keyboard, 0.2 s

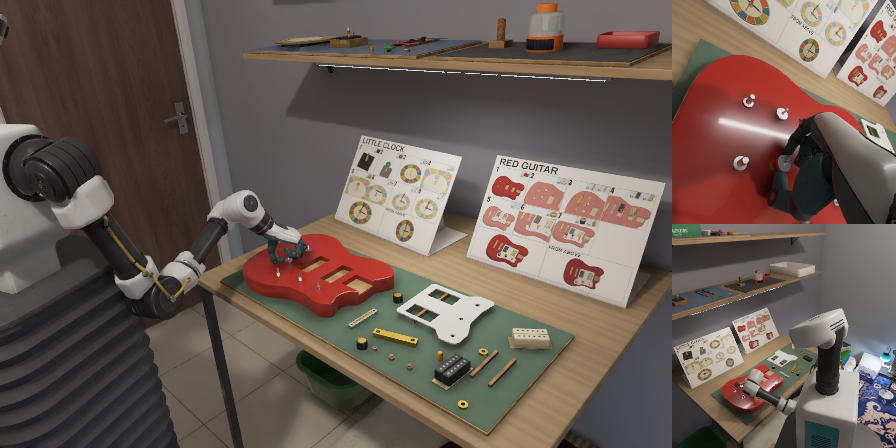R -181 670 1247, 0 100 -1, 93 0 37, 12, tips 17 28 107, 17 66 108, 7 43 74, -10 40 66, -21 39 59. Base. Camera 1504, -3 41 91, 100 8 0

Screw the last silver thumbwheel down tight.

> d1 f1 w1 q24
